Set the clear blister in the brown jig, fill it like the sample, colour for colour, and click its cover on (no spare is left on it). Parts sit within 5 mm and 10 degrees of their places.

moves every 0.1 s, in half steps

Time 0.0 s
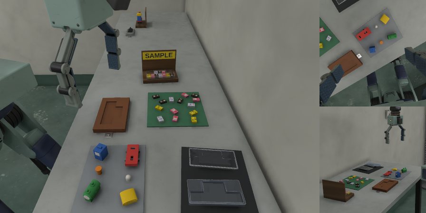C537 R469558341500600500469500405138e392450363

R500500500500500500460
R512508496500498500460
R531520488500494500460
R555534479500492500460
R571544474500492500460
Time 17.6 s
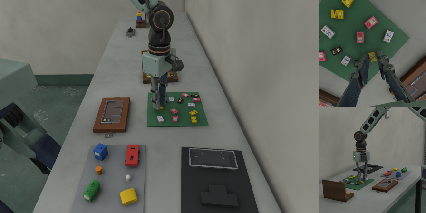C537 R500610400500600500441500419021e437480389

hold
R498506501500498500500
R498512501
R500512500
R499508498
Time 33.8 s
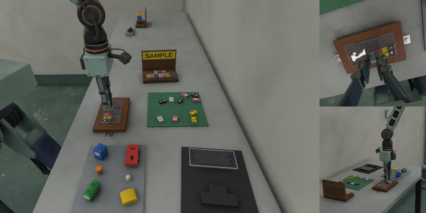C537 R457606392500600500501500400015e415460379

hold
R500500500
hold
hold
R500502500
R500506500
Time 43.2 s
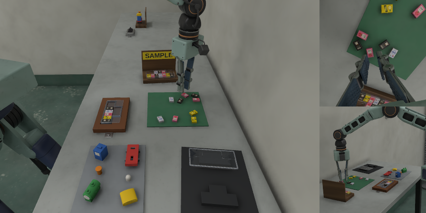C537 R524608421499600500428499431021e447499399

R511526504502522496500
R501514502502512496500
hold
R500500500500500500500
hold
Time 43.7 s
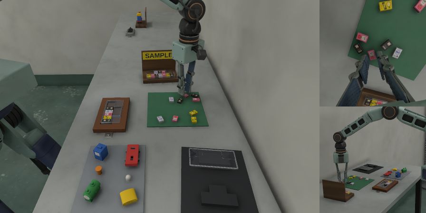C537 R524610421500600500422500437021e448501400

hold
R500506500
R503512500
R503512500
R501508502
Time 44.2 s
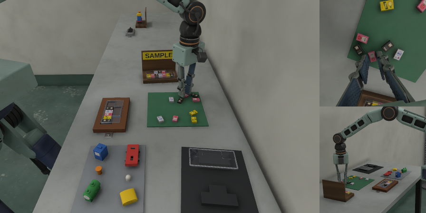C537 R524612421500600500422500437021e448503400

hold
hold
R500500500500498500491
hold
R500500500500500500500
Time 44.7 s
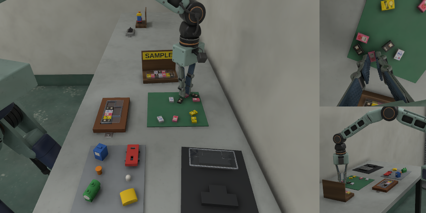C537 R524613421500600500423500436015e449503400

hold
R500498500
R499482498
R495466497500498500500
R475452492500488500500
R449452484500478500500
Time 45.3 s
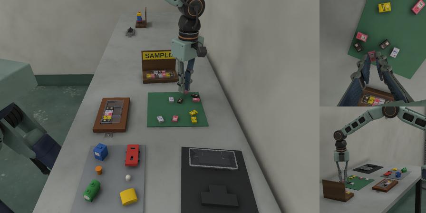C537 R522606420500600500425500434015e446497399

R426464478500472500500
R408482471498468501500
R401494469498468501500e446426484
R400498468498468501500e447434481
R398500466498468501500e450442476
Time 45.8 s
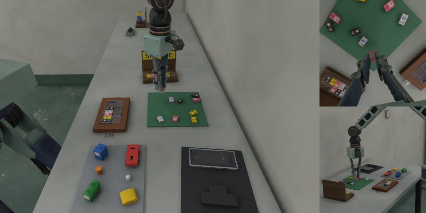C537 R498601413501600500447501415015e432476394

R398502466500470503500e452448472
R400502468500470503500
R398502469500468503500
R400502468498468501500
R403504468498468501500
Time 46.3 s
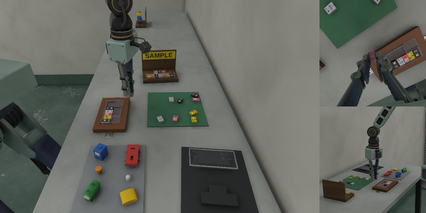C537 R471602404501600500474501403015e418463386

R418512474500470503500
R438522480500470503500
R466526489498472501500
R488522497498478501500
R498512501
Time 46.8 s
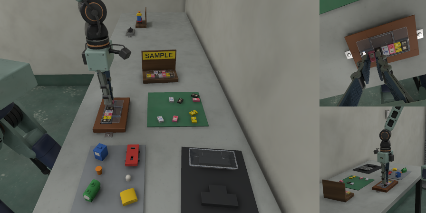C537 R456606400501600500501500400015e415460384

R503504500
hold
hold
R499504498
R499506498
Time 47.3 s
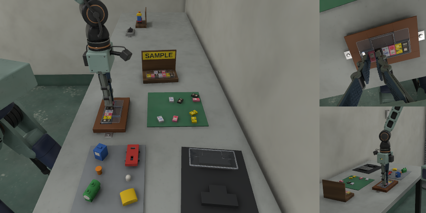C537 R457607400500600500501500400015e416461384

R500506500
R500506500
R500508500
R500508500500500500506
R500506500
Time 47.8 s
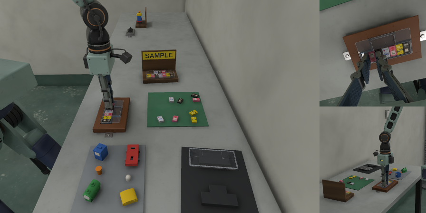C537 R457609400500600500501500400018e417462384

hold
hold
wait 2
R502484499
R509468498500498500500
R536464497500492500500
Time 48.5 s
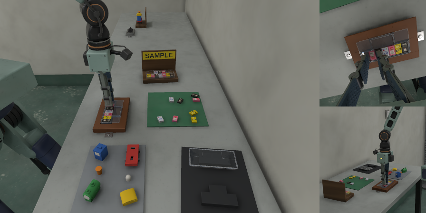C537 R457606400500600500502500400021e415460383

R567470495500486500500
R595482493500482500500
R606492492500480500500
R609500492500480500500
R609500492500482500500
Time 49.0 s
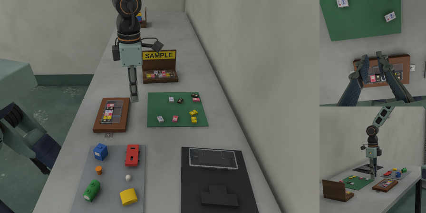C537 R482601398499600500518500402021e425466380

R609500492500482500500
R609500492500482497500
R611500491500482497500
R611500491500482497500
R609506492500482497500
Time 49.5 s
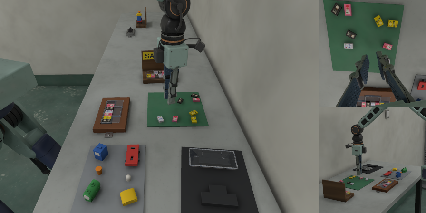C537 R511601395499600500535500406021e442482377

R605510493500482497500
R585526494500482497500
R557538495500482497500
R530536499500480497500
R511526501500482497500
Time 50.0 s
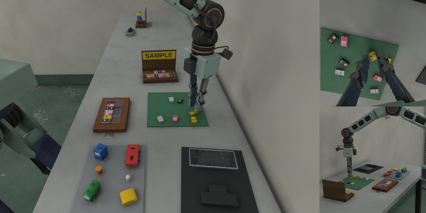C537 R530608394499600500551501414021e454500376

R501514502500490497500
hold
hold
hold
R500506500
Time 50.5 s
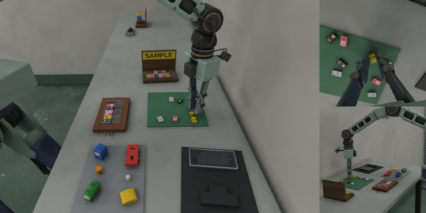C537 R530610394500600500555500416021e454501376

R501512502
R500512503
R498508501
R500504500
hold
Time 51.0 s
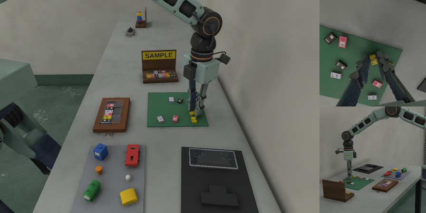C537 R530613394500600500555500416021e454502376

hold
R500500500500500500491
hold
hold
hold
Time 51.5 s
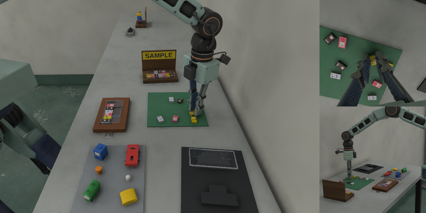C537 R530613394500600500555500416015e454502376

R500496500
R500482500
R496464501
R473452504500508500500
R447452507500516500500
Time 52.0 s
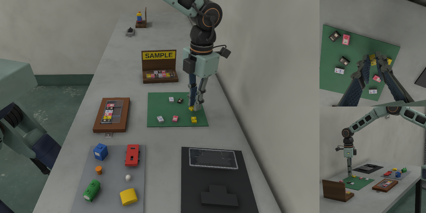C537 R528606394500600500552500415015e452496376

R421464510498518501500
R402482512500518503500
R393496514500518503500
R392500515500518503500
R392500515500518503500
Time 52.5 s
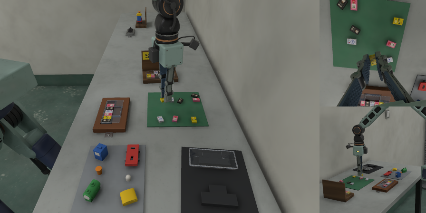C537 R503601398501600500537500407015e437476378

R393500514501518502500
R393500514501518502500
R393502514500518503500
R392502515500518503500
R396504514500518503500
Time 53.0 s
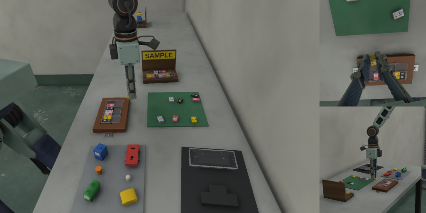C537 R474601402501600500521500402015e421464381

R411512510500518503500
R434522507500518503500
R464526506500518500500
R488522502500518500500
R500514500
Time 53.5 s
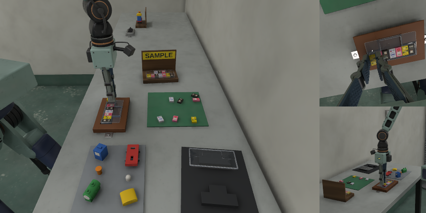C537 R459606404500600500503500400015e416461385

hold
R500500500500500500500
hold
hold
R501504502
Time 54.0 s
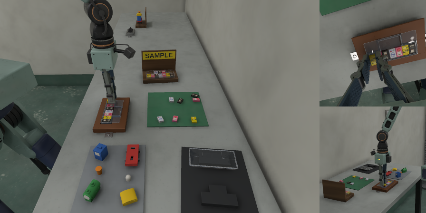C537 R459607404500600500502500400015e417462385

R500510500
R500510500
R498508501500502500510
R498504501500502500506
hold
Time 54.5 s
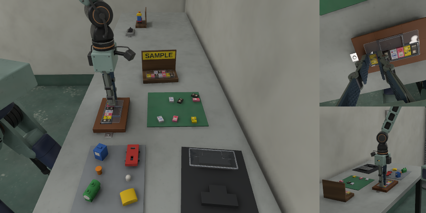C537 R459609404500600500501500400025e418463386

hold
hold
hold
R503484497
R507468497500498500500
R525464493500488500500
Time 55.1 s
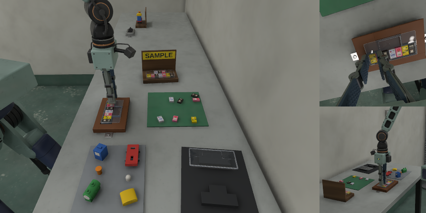C537 R459606404500600500502500400021e416461385

R543472486500476500500
R555484482500468500500
R558492479500464500500
R559498481500464500500
R559498481500464500500
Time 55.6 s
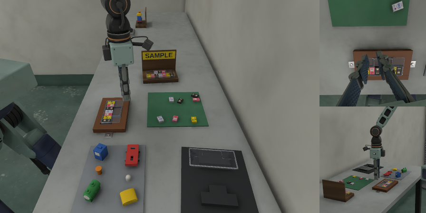C537 R473601399500600500530500405021e421463379

R558500479500462500500
R558500479499462498500
R559500481499464498500
R559500481500464500500
R561500480500462500500
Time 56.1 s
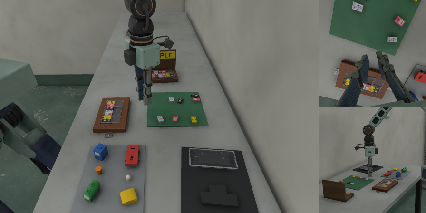C537 R489601394499600500561500421021e430470373

R558500479502462499500
R556500481500464497500
R558502479499464498500
R557506482500462500500
R557514482500462500500
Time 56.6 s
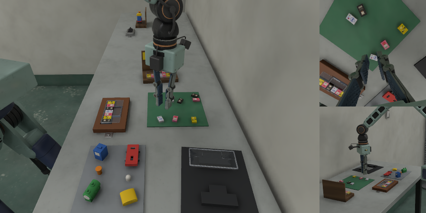C537 R505602388499600500585501447021e439478367

R549526484500464497500
R537536488500464497500
R521536494499470498500
R506528498500478500500
R500514500502488499500
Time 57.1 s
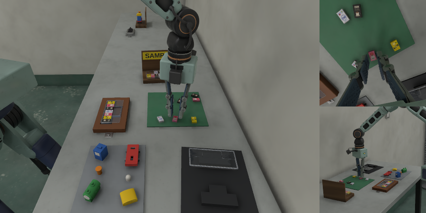C537 R513610386499600500597501475021e446487364

hold
R500500500499500498500
hold
R500500500500500500500
hold
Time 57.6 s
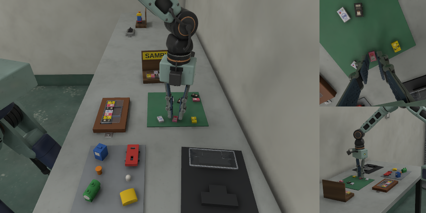C537 R513610385500600500597500476021e446487363

hold
R498506501
R498510501
R500512500
R500508500
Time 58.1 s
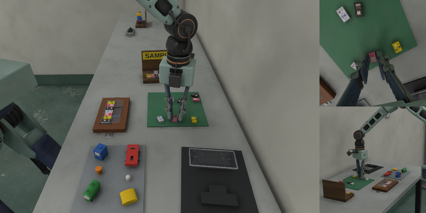C537 R513612385500600500597500476021e447488363

R500506500
hold
hold
R500498500500500500491
hold
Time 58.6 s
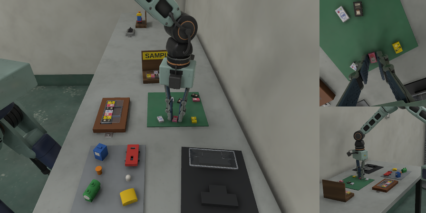C537 R513613385500600500597500476019e447488364

R500500500
hold
R500498500
R498484501
R496466501500502500500
R487458500500512500500
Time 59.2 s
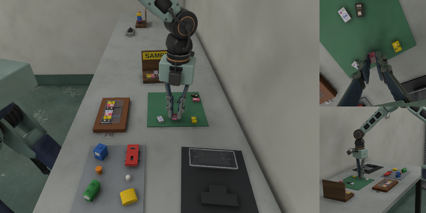C537 R512609386500600500597500476015e446486363

R476458502500522500500
R463468502500530500500
R453478502500536500500
R448490503501538502500
R447494501501536502500
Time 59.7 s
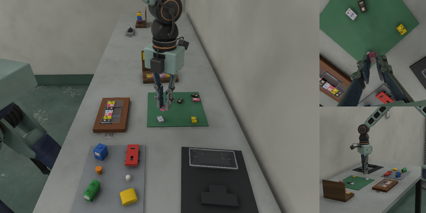C537 R502602386501600500586500449015e437476366

R447498501498536501500
R446500503498538501500
R447500504501538502500
R447500501501536502500
R446500503500536500500
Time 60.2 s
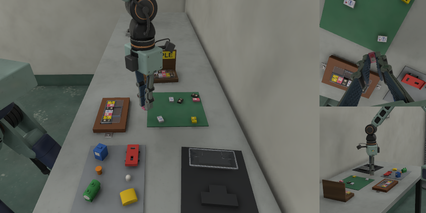C537 R488601387500600500564500423015e429468369

R446500503500538500500
R447500504500536503500
R447502501500536503500
R448502503500536500500
R446504503501538502500
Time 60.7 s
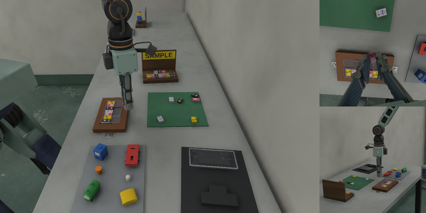C537 R473602388501600500533500406015e421462373

R448512503500538503500
R457520501498536501500
R473524501500530500500
R490522500500522500500
R499514498500512500500
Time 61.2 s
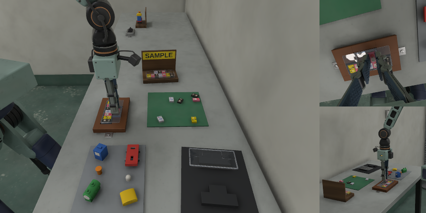C537 R464606388500600500503500400015e419462377

hold
hold
hold
R500506503
R500510503
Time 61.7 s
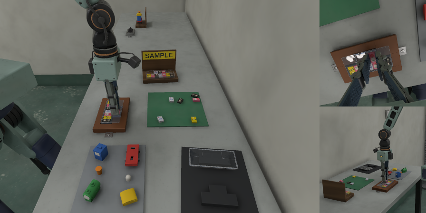C537 R464607388500600500502500400015e420462377

R500512500
R500508500500498500506
hold
hold
hold
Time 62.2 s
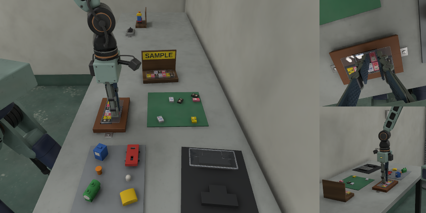C537 R464609388500600500503500400021e421463377

hold
hold
R502484499
R507468499500502500500
R517468499500512500500
R529476497501524502500
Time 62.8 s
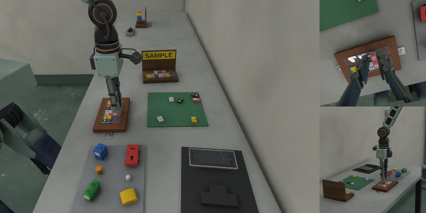C537 R466603388500600500497500400021e418461377

R536484497501530502500
R539490497500534500500
R540496496500536500500
R542498497500536500500
R540498496500534500500
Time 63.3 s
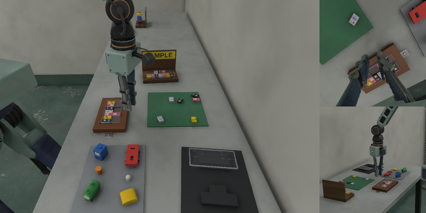C537 R477601387500600500465500406021e421463378

R540498499500534500500
R542500497499534498500
R542502497499534498500
R540500496502534499500
R540500496502536499500
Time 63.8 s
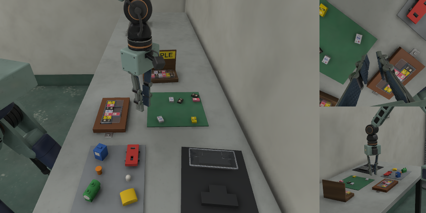C537 R488601386500600500437500423021e427468381

R540504496500536500500
R540506499500534500500
R539510497500534500500
R537514496499534498500
R532524498499534498500e522528521
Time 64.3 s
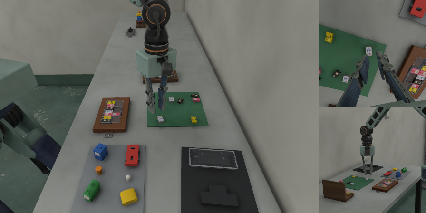C537 R499604385500600500415500447021e433474384

R523530500502534499500e522528521
R510530500502528499500e516520513
R504524499499522498500
R500514500499512498500
hold
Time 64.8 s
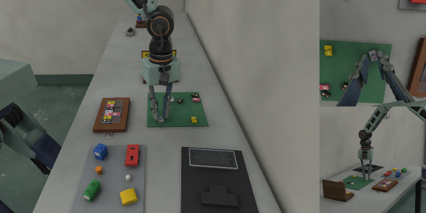C537 R501610385500600500406500466021e437479388

hold
R499500498500500500500
hold
R500500500
R500502500
R500510500
R500512500
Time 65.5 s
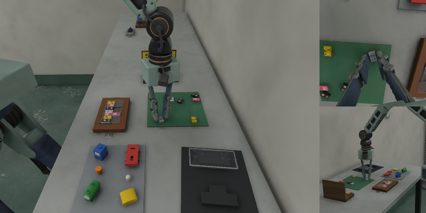C537 R501611385500600500406500466021e438480388

R502510499
R500506500
R500504500
hold
R500500500500500500491
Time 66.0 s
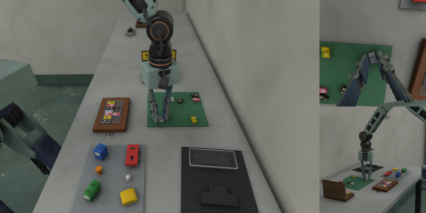C537 R501613385500600500406500466021e438481388

hold
hold
hold
R500496500
R500482500
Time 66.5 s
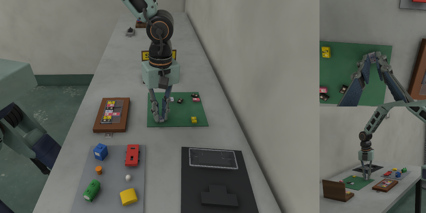C537 R501612385500600500406500466015e438480388

R497466500500498500500
R491462502500488500500
R484464505500478500500
R473472508500472500500
R465478510500466500500
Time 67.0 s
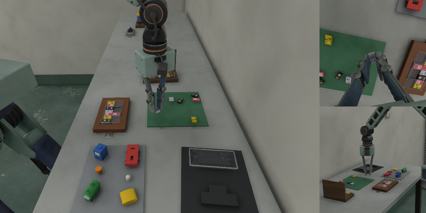C537 R496603386501600500413501450015e432474386

R460486511498464501500
R460492511500466503500
R462496513501466502500
R459498513500466500500
R459498513500466500500
